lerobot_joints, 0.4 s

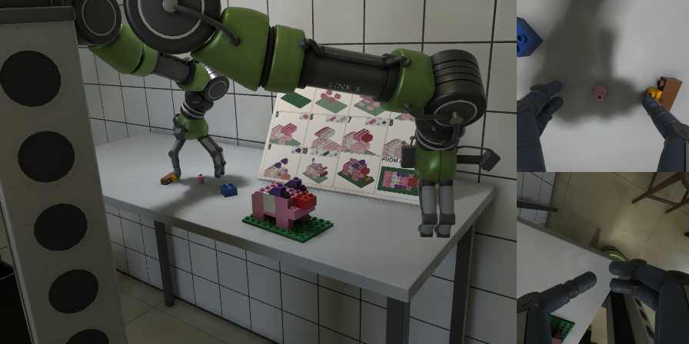R joints 28 -14 90 42 -72 91, 367 -297 817, 0 0 -100, -66 -75 0, 14, tips 0 -16 129, 12 15 130, -12 15 130. L joints 20 -15 85 -34 -84 -63, 278 347 773, 5 -6 -100, -62 78 -7, 102, tips 0 60 145, 12 -59 147, -12 -59 147. Torso joints 786. Base. Camera -187 -724 1138, 49 81 -31, 85 -53 -6
{"right_j1.pos": 28.5, "right_j2.pos": -13.7, "right_j3.pos": 90.4, "right_j4.pos": 41.5, "right_j5.pos": -71.8, "right_j6.pos": 91.0, "right_grip.pos": 11, "right_thumb_x.pos": 0.0, "right_thumb_y.pos": -15.8, "right_thumb_z.pos": 129.2, "right_index_x.pos": 11.5, "right_index_y.pos": 15.3, "right_index_z.pos": 130.5, "right_middle_x.pos": -11.5, "right_middle_y.pos": 14.7, "right_middle_z.pos": 130.5, "left_j1.pos": 20.0, "left_j2.pos": -15.2, "left_j3.pos": 84.7, "left_j4.pos": -33.8, "left_j5.pos": -83.8, "left_j6.pos": -63.2, "left_grip.pos": 81, "left_thumb_x.pos": 0.0, "left_thumb_y.pos": 60.4, "left_thumb_z.pos": 145.4, "left_index_x.pos": 11.5, "left_index_y.pos": -58.8, "left_index_z.pos": 147.1, "left_middle_x.pos": -11.5, "left_middle_y.pos": -59.4, "left_middle_z.pos": 146.7, "t1.pos": 786.3, "forward.pos": 0.0, "left.pos": 0.0, "turn_left.pos": 0.0}

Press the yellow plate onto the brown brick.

{"right_j1.pos": 28.5, "right_j2.pos": -13.7, "right_j3.pos": 90.4, "right_j4.pos": 41.6, "right_j5.pos": -71.8, "right_j6.pos": 91.0, "right_grip.pos": 11, "right_thumb_x.pos": 0.0, "right_thumb_y.pos": -15.9, "right_thumb_z.pos": 129.2, "right_index_x.pos": 11.5, "right_index_y.pos": 15.2, "right_index_z.pos": 130.5, "right_middle_x.pos": -11.5, "right_middle_y.pos": 14.6, "right_middle_z.pos": 130.4, "left_j1.pos": 19.0, "left_j2.pos": -16.5, "left_j3.pos": 90.0, "left_j4.pos": -33.5, "left_j5.pos": -87.3, "left_j6.pos": -64.4, "left_grip.pos": 82, "left_thumb_x.pos": 0.0, "left_thumb_y.pos": 61.3, "left_thumb_z.pos": 145.4, "left_index_x.pos": 11.5, "left_index_y.pos": -59.1, "left_index_z.pos": 147.0, "left_middle_x.pos": -11.5, "left_middle_y.pos": -59.4, "left_middle_z.pos": 147.0, "t1.pos": 786.3, "forward.pos": 0.0, "left.pos": 0.1, "turn_left.pos": 0.0}
